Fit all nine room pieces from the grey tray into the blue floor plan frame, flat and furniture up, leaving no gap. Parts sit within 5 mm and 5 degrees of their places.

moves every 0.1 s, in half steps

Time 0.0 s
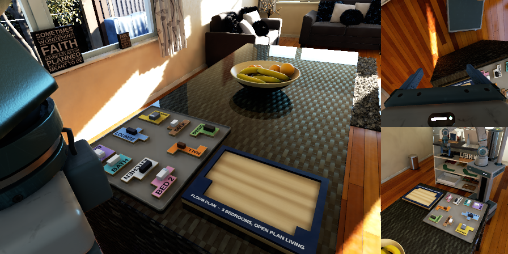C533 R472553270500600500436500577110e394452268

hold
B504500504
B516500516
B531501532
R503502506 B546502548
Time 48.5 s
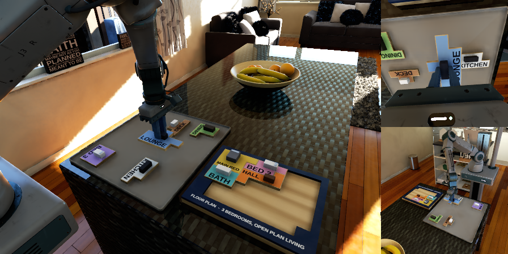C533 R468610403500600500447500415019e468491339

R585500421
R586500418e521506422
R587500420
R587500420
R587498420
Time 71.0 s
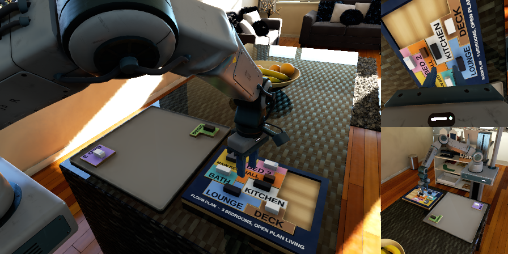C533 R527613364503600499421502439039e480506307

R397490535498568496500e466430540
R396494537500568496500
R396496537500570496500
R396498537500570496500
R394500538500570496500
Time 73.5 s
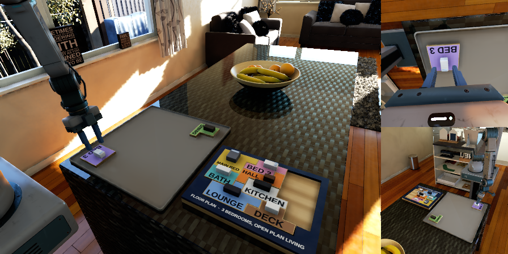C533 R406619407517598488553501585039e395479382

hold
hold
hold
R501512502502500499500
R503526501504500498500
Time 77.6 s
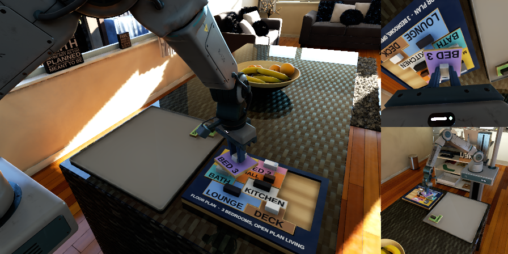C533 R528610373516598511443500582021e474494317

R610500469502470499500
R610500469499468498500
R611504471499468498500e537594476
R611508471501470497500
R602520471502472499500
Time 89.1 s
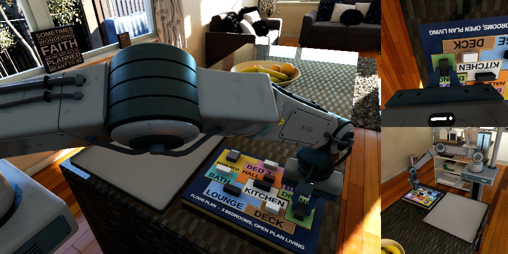C533 R558623338501600500415501553021e486527304

hold
R499500498
R498502496
R499504498
R500504500
hold
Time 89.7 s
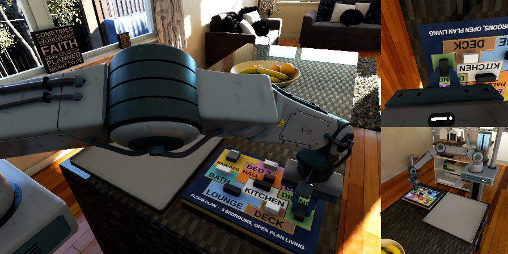C533 R558624338501600500415501553021e486527304

hold
hold
R501500502498500501511
hold
hold
R499500498
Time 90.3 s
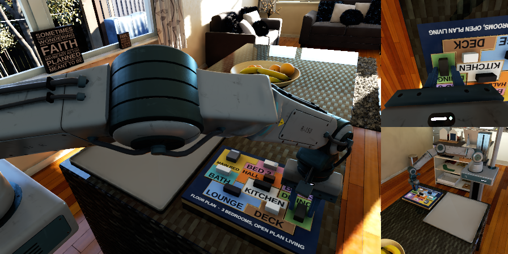C533 R558624338500600499415501553032e486528305

R499488498
R499466498
R500450500502500499528
R498450501
R491448509
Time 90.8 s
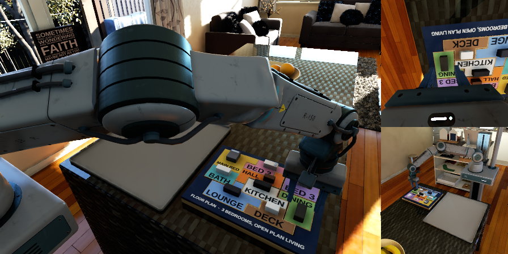C533 R558616338501600500415501553060e485522303

R482432518
R469422527
R459424534e480438497
R455440539499500503500
R458454537
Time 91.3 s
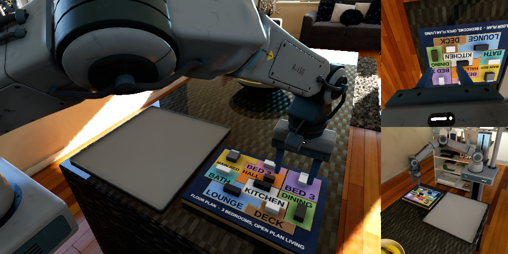C533 R550599345500600500415501553060e480507303

R468468530
R478480523
R488490513
hold
hold
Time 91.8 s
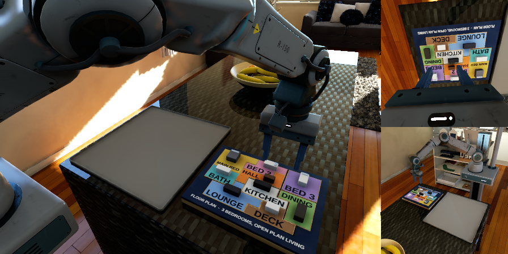C533 R545594350500600500415500553060e478502304

hold
hold
hold
hold
hold
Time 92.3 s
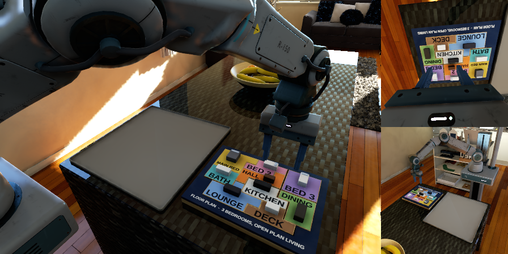C533 R545594350500600500415500553060e478502304

hold
hold
hold
hold
hold
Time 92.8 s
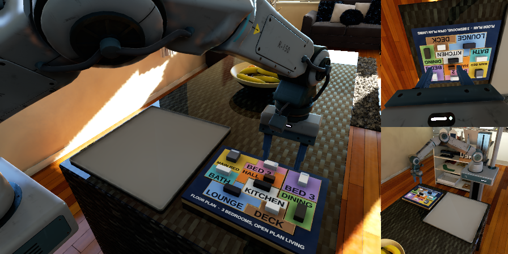C533 R545594350500600500415500553060e478502304

done
